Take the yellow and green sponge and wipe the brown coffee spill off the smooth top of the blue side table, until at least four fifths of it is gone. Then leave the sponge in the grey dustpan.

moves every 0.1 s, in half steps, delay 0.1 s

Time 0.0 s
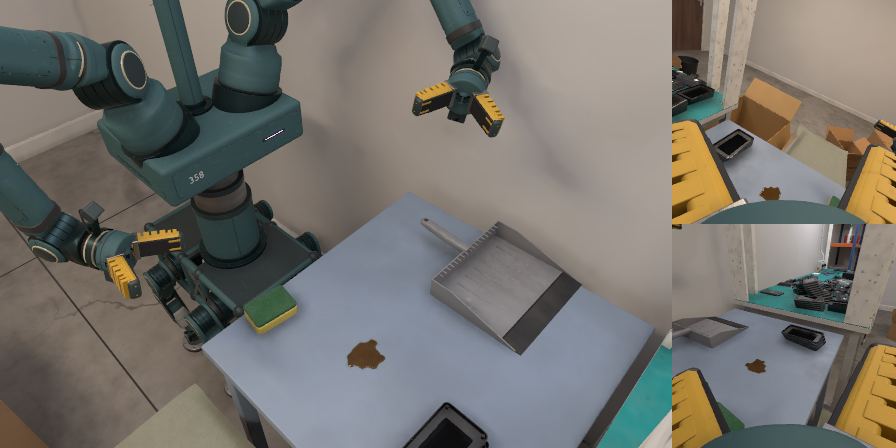C544 R420648383596507472473482405087e361561397 L539613427465507407407485534087e513551515

hold
L487510498502502499500
L468526493503504497500
L446544490504508494500
L429558487506510492500
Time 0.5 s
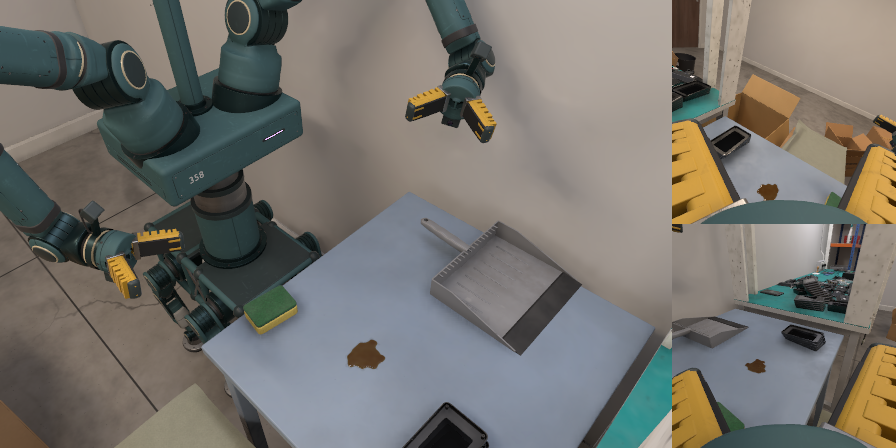C544 R420648383596507472473482405087e361561397 L535616426463509408408486536087e512551514

L422562485509514489500
L417566485510516486500
L415568483512518486500
L417568485514520485500
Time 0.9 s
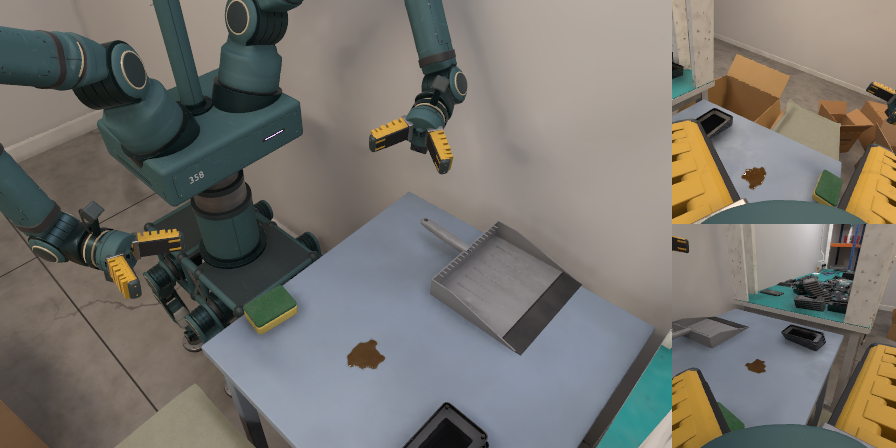C544 R420648383596507472473482405087e361561397 L518630423455518413411492544087e512553509

L417570485514522485500
L417568485513520483500
L417570485515522482500
L420570486515522482500e479518442
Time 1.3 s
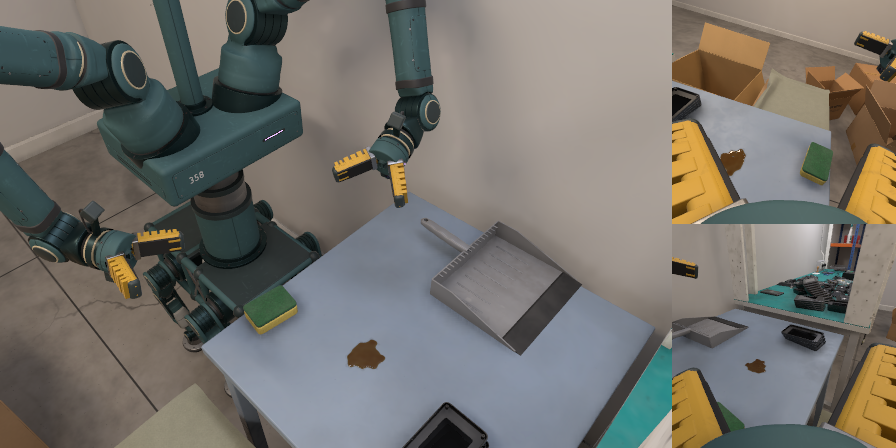C544 R420648383596507472473482405087e361561397 L500645420445532423418497557087e511556499

L422572485514520485500
L422574485514520485500
L424576486514518485500
L426576486512518486500
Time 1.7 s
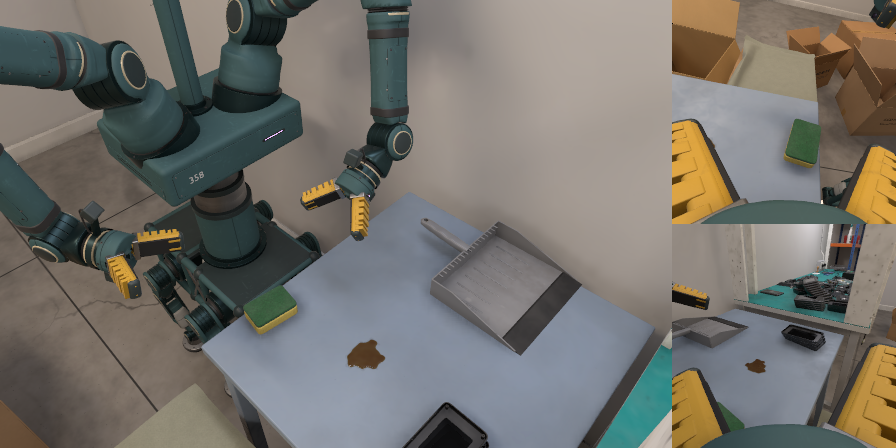C544 R420648383596507472473482405087e361561397 L484661417439546436427499569087e507562487

L427580488510516486500
L431582488509514489500
L439582488508510491500e478554444
L444578489504506494500e482558451
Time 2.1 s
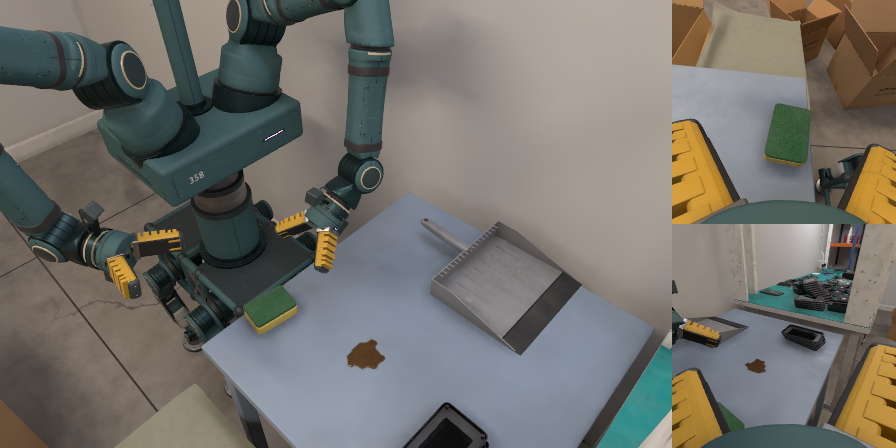C544 R420648383596507471473482405087e361561397 L468678414436556447436500577087e503571475

L455568491
L471552495
L485532499
L494514500
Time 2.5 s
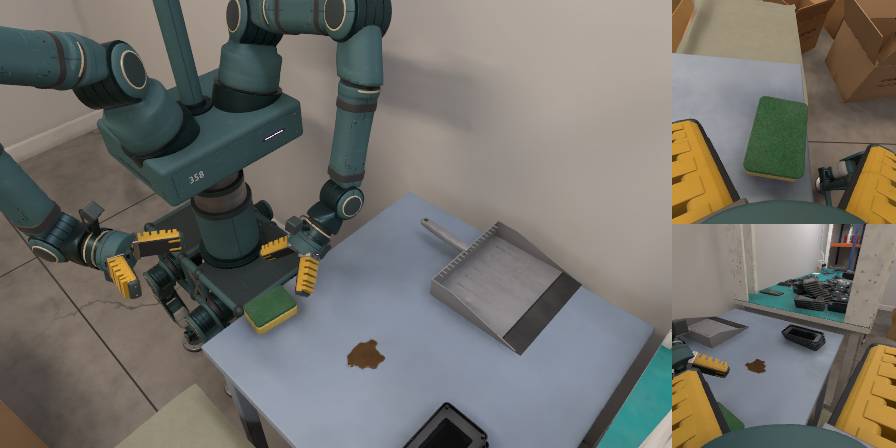C544 R420648383596507472473482405087e361561396 L460691412437558449437500578087e501583466

hold
hold
L497502499
L487516487
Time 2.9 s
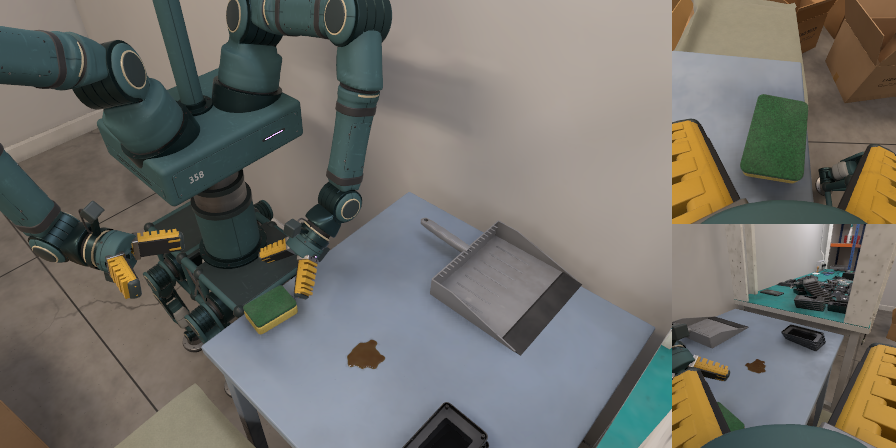C544 R420648383596507472473482405087e361561396 L460692412437558448437500577087e501585466

L476534476500502500500
L471550474
L472558478
L482550483
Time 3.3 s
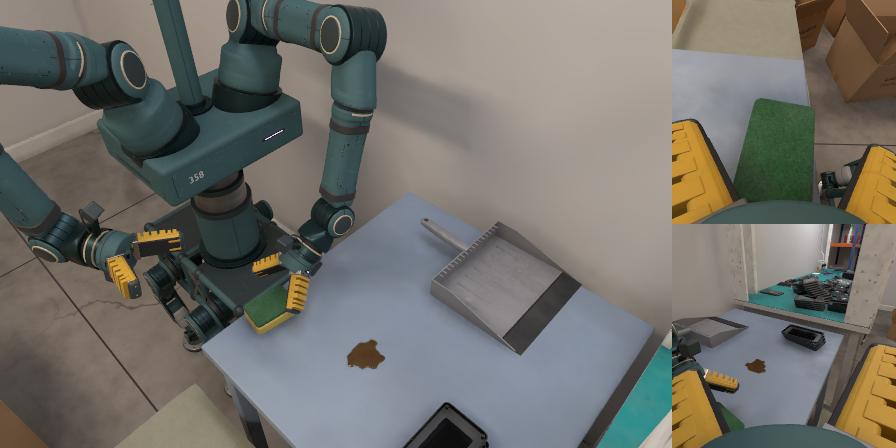C544 R420648383596507472473482405087e361561396 L455700408436558449438500578087e499592462

L491536490
L497518497
L498506501
hold
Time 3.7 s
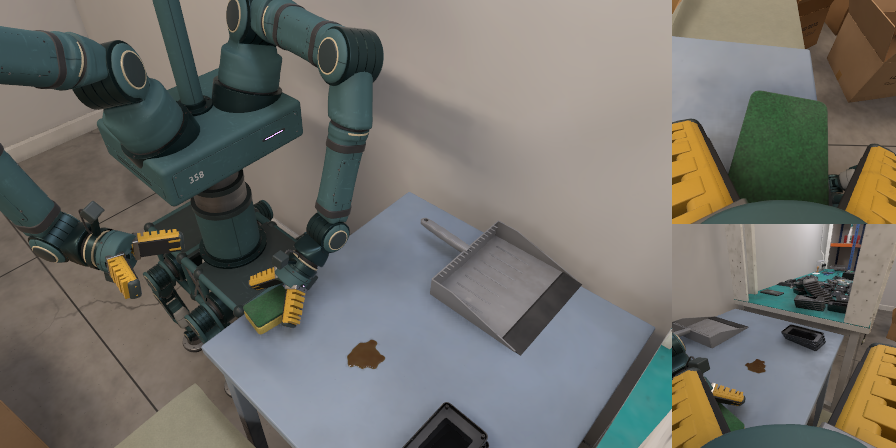C544 R420648383596507472473482405087e361561396 L453706406436558449437500578087e497600460

L500500500502500499460
L500500500502500499460
L500500500500502500460
L500500500500502500460
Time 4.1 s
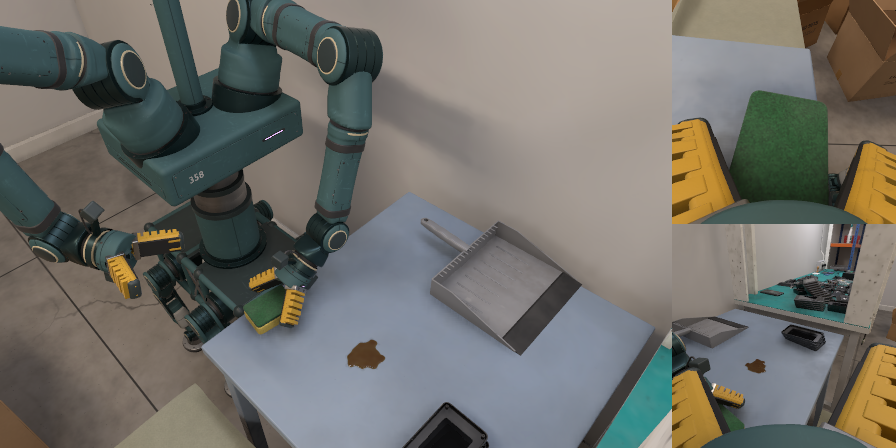C544 R420648383596507472473482405087e361561396 L453706406436558449438500578073e497600459

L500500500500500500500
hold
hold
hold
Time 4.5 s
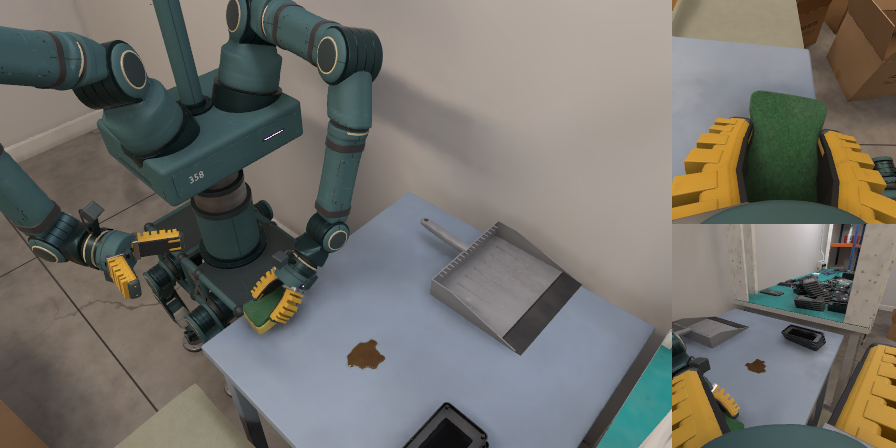C544 R420648383596507472473482405087e361561396 L453706406436558450438500578046e497600459

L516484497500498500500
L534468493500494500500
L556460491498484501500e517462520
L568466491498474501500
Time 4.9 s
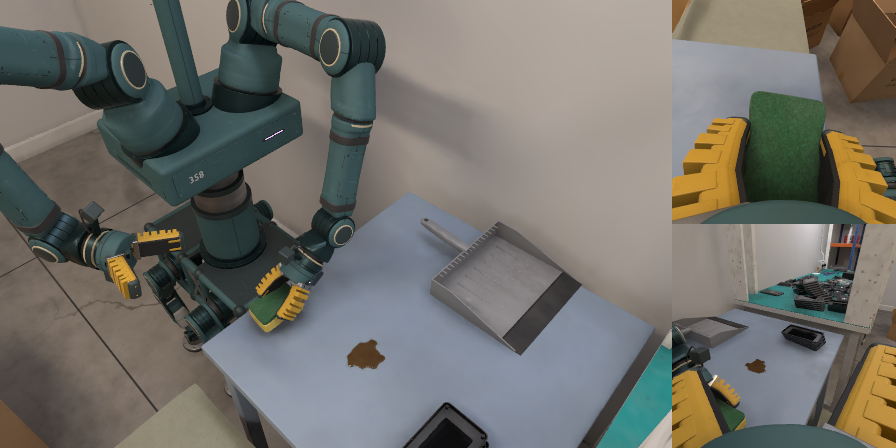C544 R420648383596507472473482405087e361561396 L457702405438558448435500576051e498596461

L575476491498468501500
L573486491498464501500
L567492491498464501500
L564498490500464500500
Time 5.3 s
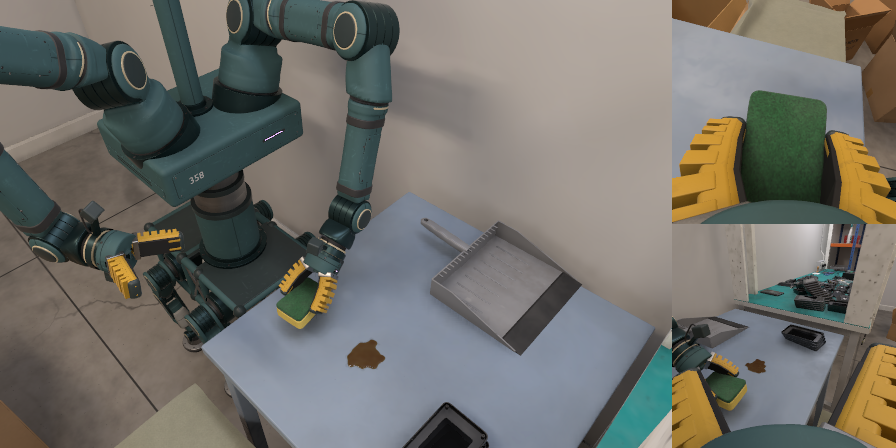C544 R420648383596507472473482405087e361561397 L473697403452557433419500559054e504592467

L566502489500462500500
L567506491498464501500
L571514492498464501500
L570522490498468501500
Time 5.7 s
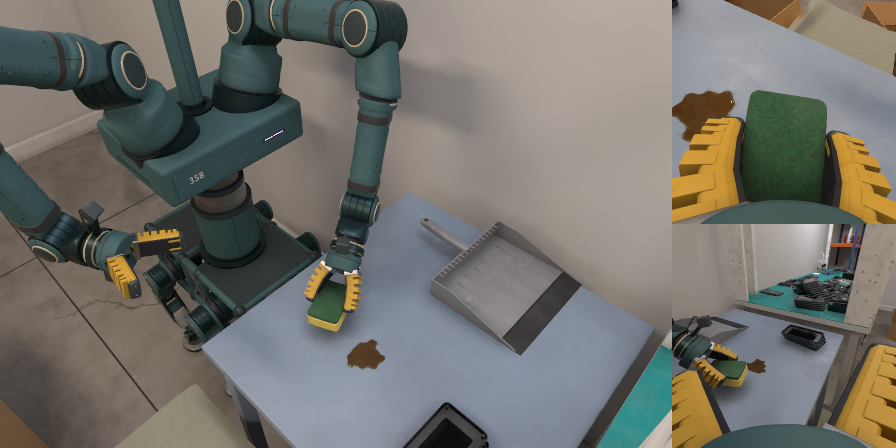C544 R420648383596507472473482405087e361561397 L487698401471556423407500536054e508592470

L568532491500476500500
L558536492500484500500
L538534494
L522528497
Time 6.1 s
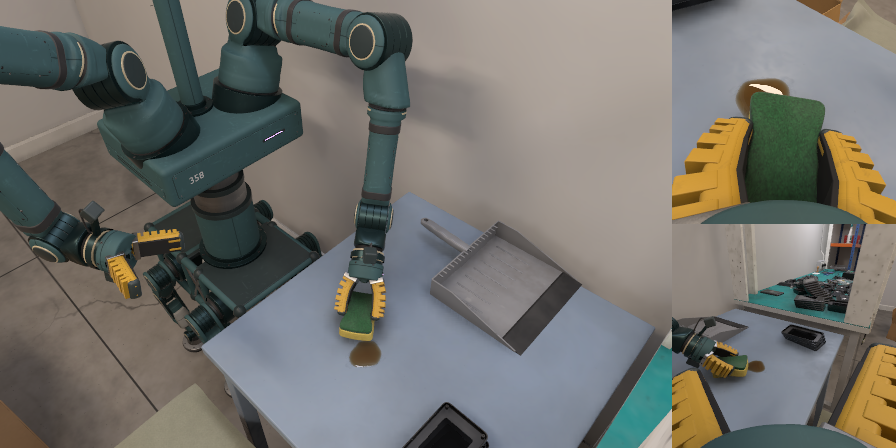C544 R420648383596507472473482405087e361561397 L500705399483556419402500521046e511598471

L510514499
L504508501
hold
hold
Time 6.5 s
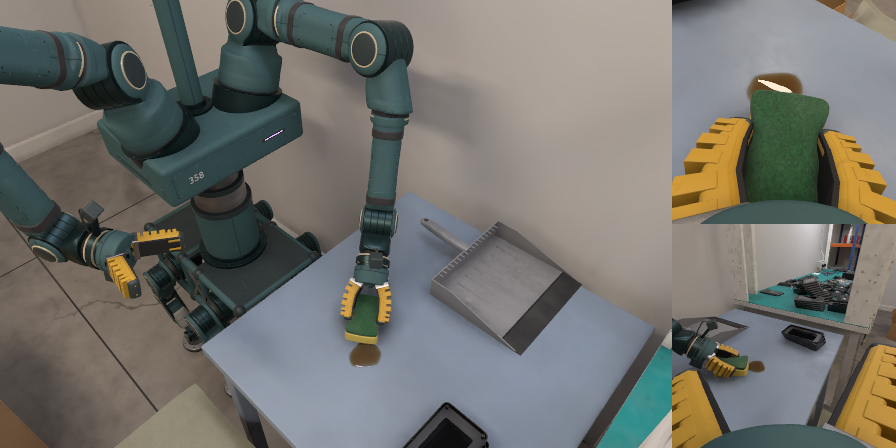C544 R420648383596507472473482405087e361561397 L502707399483556419402500520046e512602472

L499504490
L496504474
L490504457
L486504444
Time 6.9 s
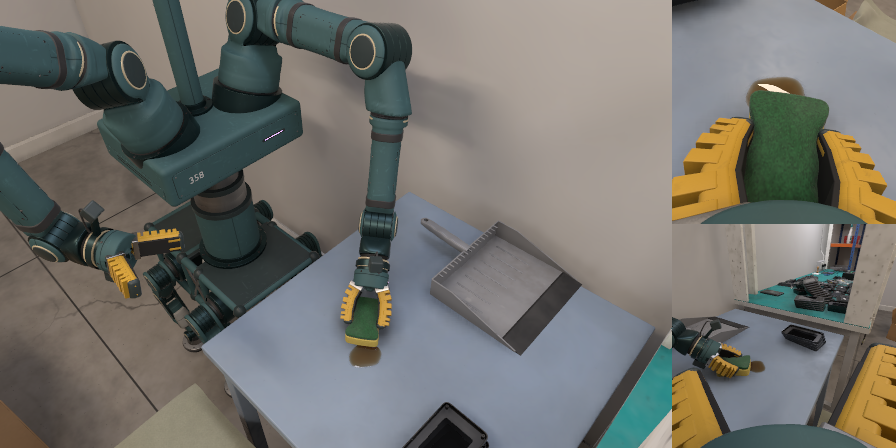C544 R420648383596507472473482405087e361561397 L501707396483556419402500520046e511603471

L483504434
L484502430
L484502432
L488502437
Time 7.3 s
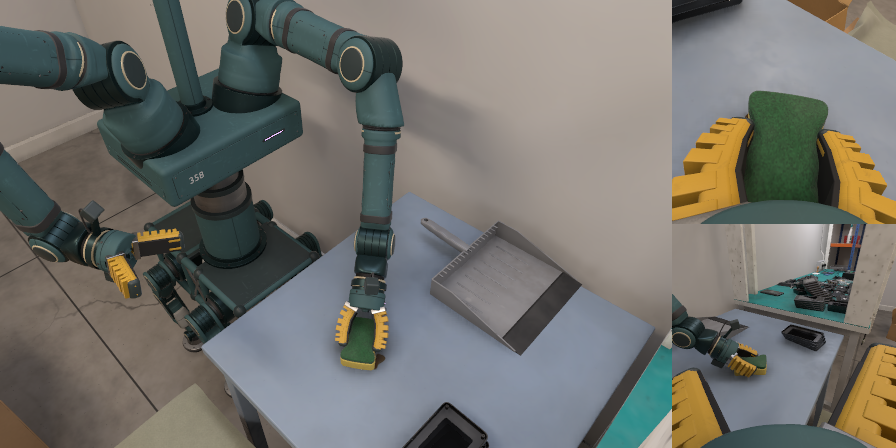C544 R420648383596507472473482405087e361561397 L499707382483556419402500520045e506607466

L499504446
L514504460
L529502485
L533504512
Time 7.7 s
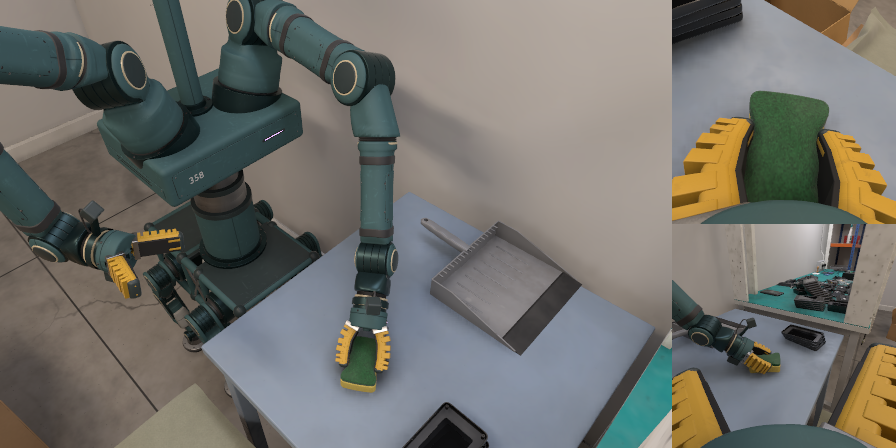C544 R420648383596507472473482405087e361561397 L500707372483556419402500520046e503613463

L529504539
L520504555
L514504563
L511504561
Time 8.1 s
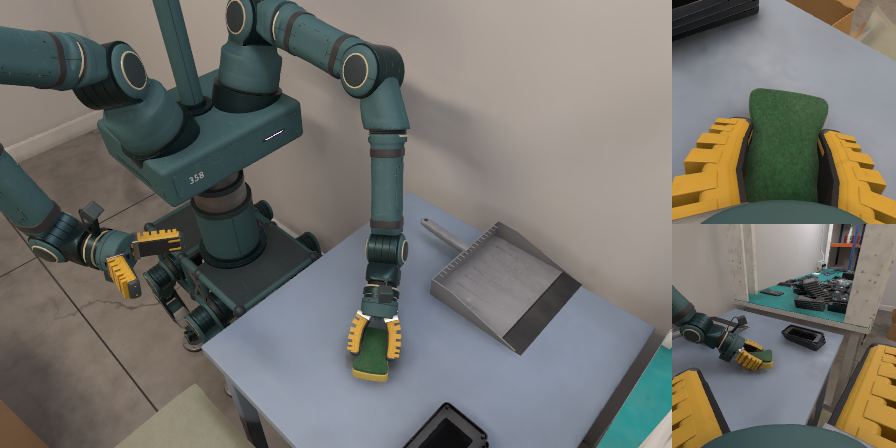C544 R420648383596507472473482405087e361561397 L505707380483556419402500520046e507611467

L508504552500500500500e516480516
L508502539
L510482524
L514462517502500499500
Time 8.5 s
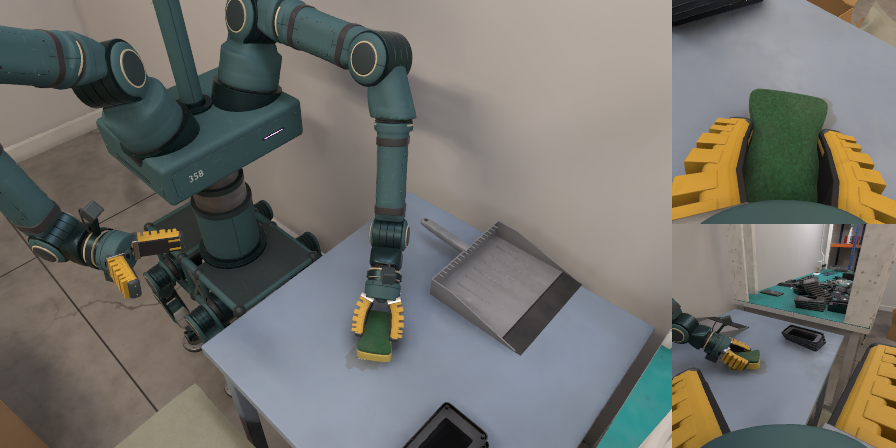C544 R420648383596507472473482405087e361561396 L507707390484556418402500520046e511606471

L530440516504492501500
L544434519509484503500
L558442523514478504500
L560458525514474504500
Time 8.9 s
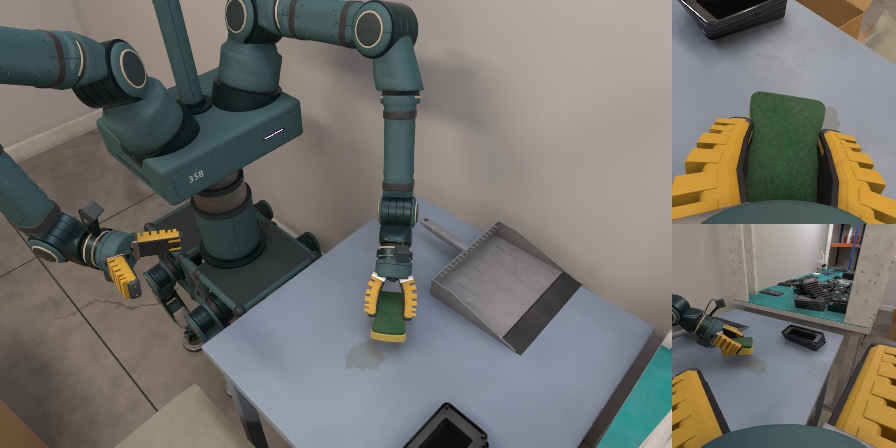C544 R420648383596507472473482405087e361561396 L515695394489559420401498512046e514595475

L560470525514472504500
L555478522514474504500
L546484519513478502500
L534490514511484501500
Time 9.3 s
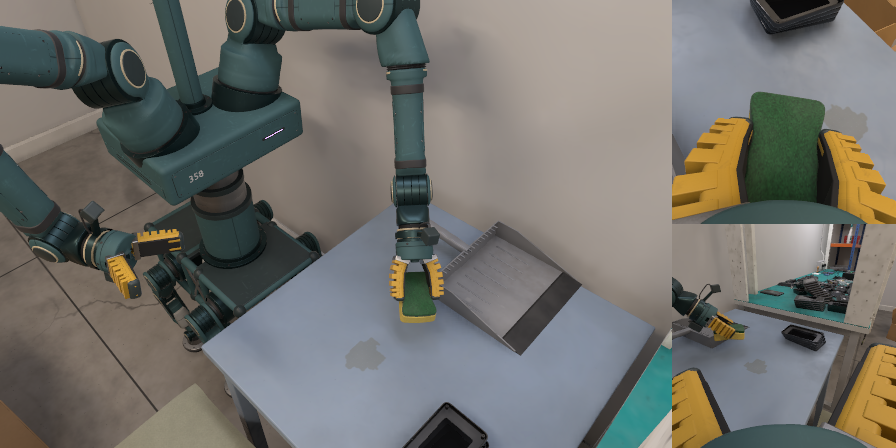C544 R420648383596507472473482405087e361561396 L527688399502567426400495492046e514585479

L520496508
L507498502502496499500
L500500500500498500500
hold
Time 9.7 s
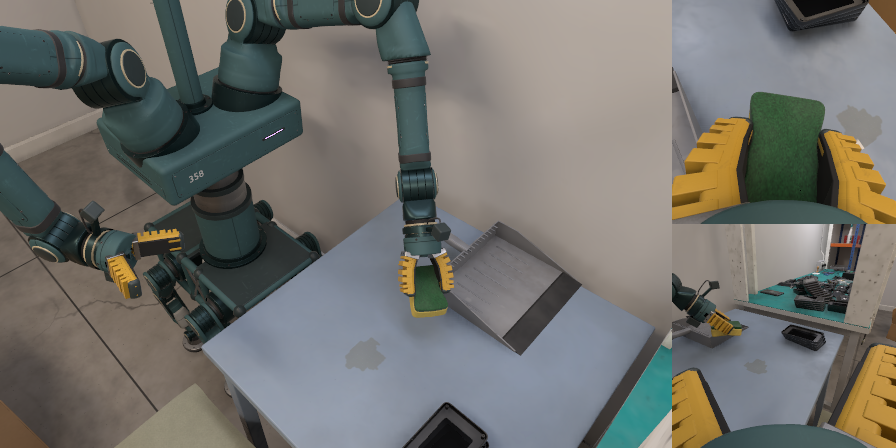C544 R420648383596507472473482405087e361561396 L530688400507570429401495486046e513583479

hold
L521500508504494501500
L543500516509486503500
L557500522512476505500
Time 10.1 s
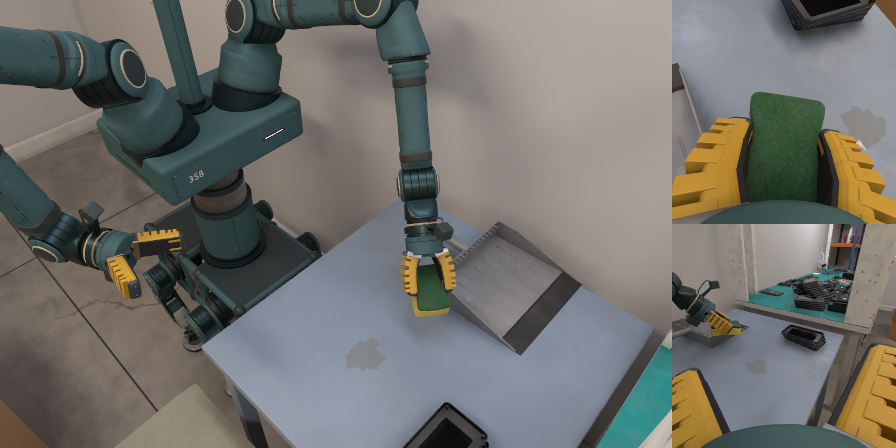C544 R420648383596507472473482405087e361561396 L533688401509571430402495483046e513582479

L558504523514472504500
L557502520516470503500
L556504518518468505500
L556504518518466505500
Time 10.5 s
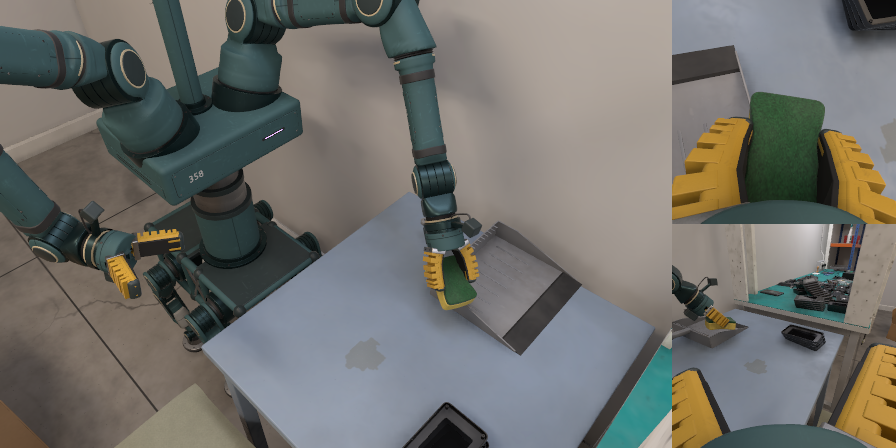C544 R420648383596507472473482405087e361561396 L545688406519578441407494463046e514582480

L556506518518468505500
L561508520518468505500
L569512524518468503500
L574522527513476502500
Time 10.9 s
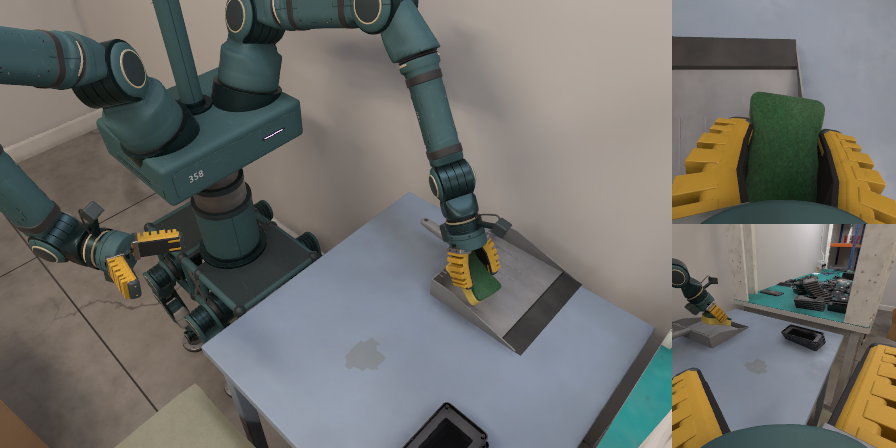C544 R420648383596507472473482405087e361561396 L558690410528586458419497441046e513584478

L574534527507486502500
L559542525
L538544521
L514538512
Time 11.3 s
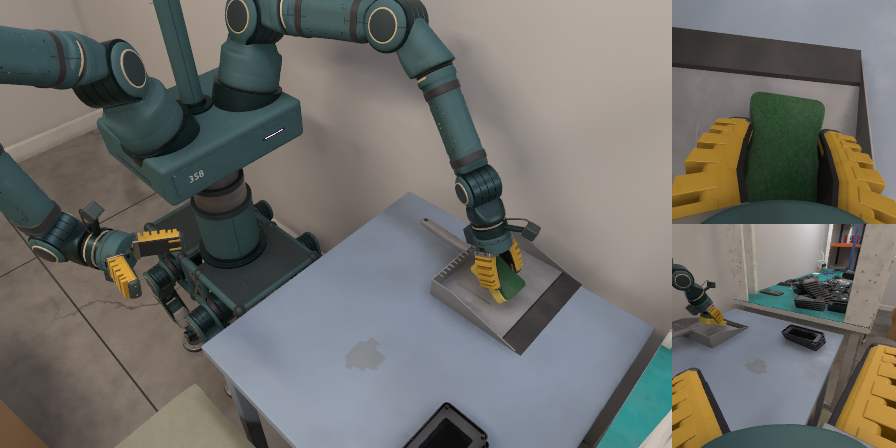C544 R420648383596507472473482405087e361561396 L571697415530588464425499434046e519595482

L503532510
L499526509
L496526508
L497516503502500499500
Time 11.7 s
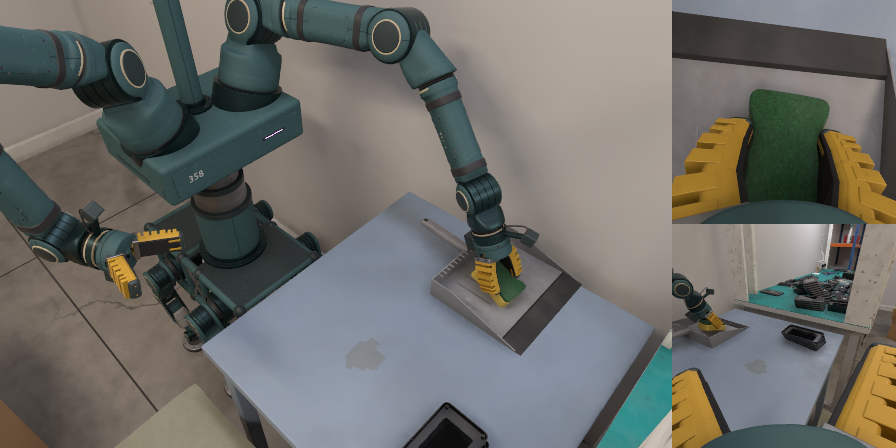C544 R420648383596507472473482405087e361561396 L572704418530588464424499434046e521601483

hold
L500502500
hold
L500502500500500500527
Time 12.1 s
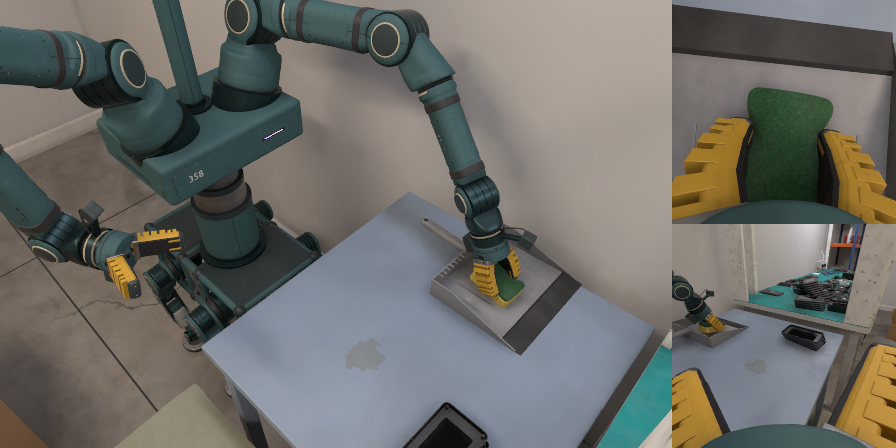C544 R420648383596507472473482405087e361561396 L572705418531588465425500434046e520602482

hold
hold
hold
hold
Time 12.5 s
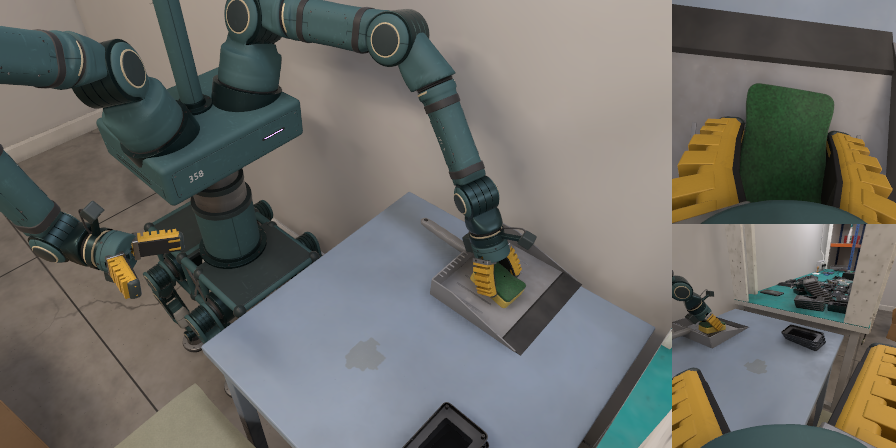C544 R420648383596507472473482405087e361561396 L572705418531588465424500434066e520602482

hold
L500496500500500500513
L499480503
L494456506
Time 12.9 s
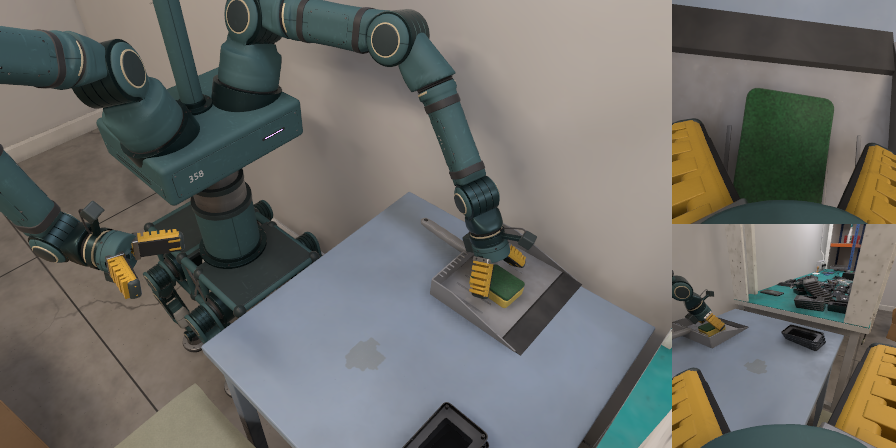C544 R420648383596507472473482405087e361561396 L572704418531588465425500434087e520602482

L486430515
L479418526
L469412535501500502500
L463418543503500503500
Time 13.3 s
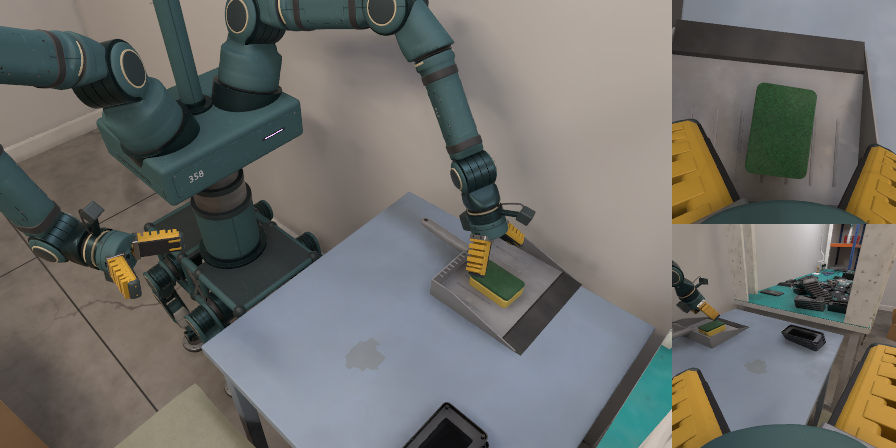C544 R420648383596507472473482405087e361561396 L569690422531588464425500434087e519587484

L463430541
L469452535
L483476520
hold
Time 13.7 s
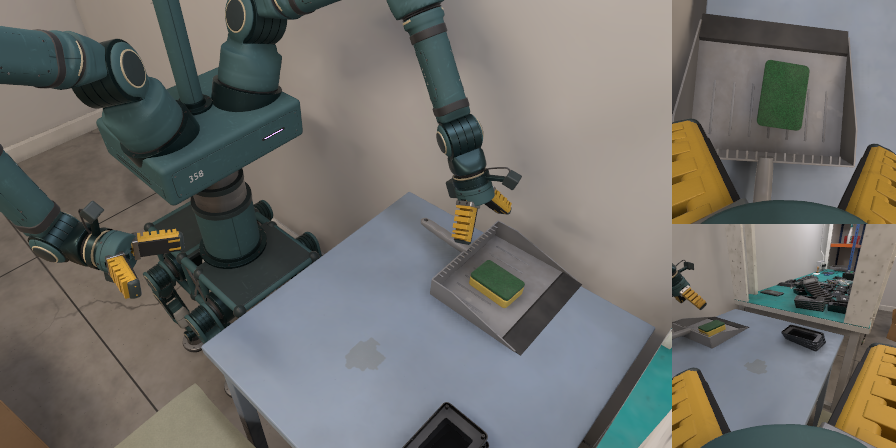C544 R420648383596507472473482405087e361561396 L562677430530589465424500434087e514569489

hold
hold
hold
hold
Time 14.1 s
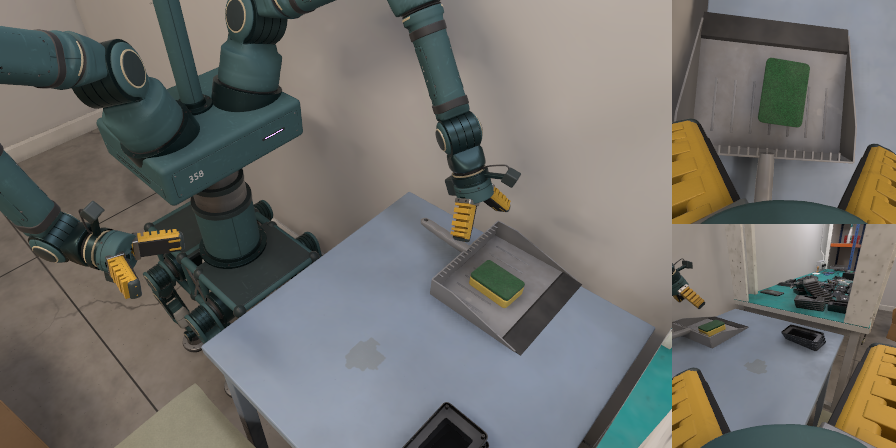C544 R420648383596507472473482405087e361561396 L561676430530589465424500434087e514568490

hold
hold
hold
hold
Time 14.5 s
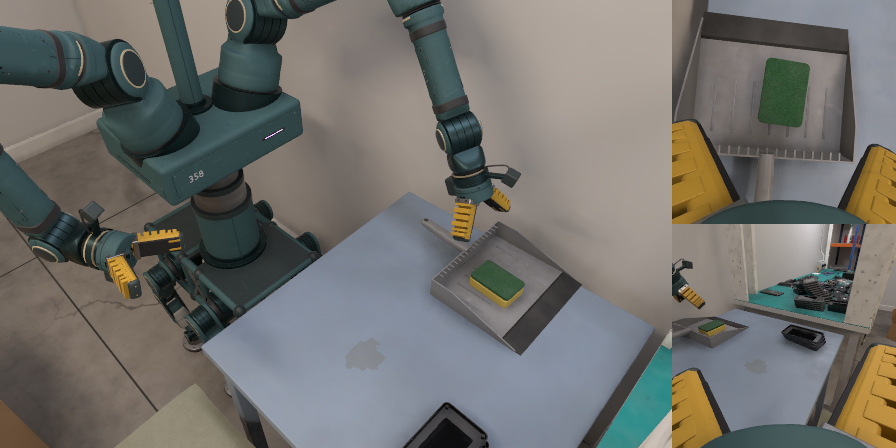C544 R420648383596507472473482405087e361561396 L561676430530589465424500434087e514568490

hold
hold
hold
hold
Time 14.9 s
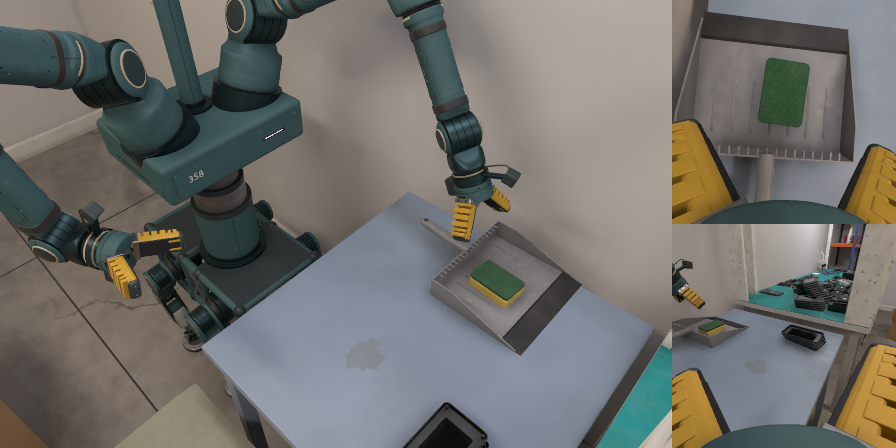C544 R420648383596507472473482405087e361561396 L562676430530589465424500434087e514568490

hold
hold
hold
hold
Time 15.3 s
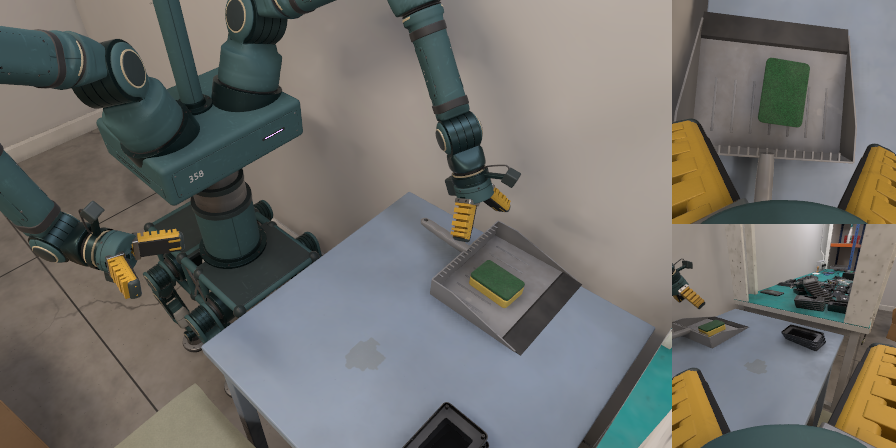C544 R420648383596507472473482405087e361561396 L562676430530589465424500434087e514568490

done
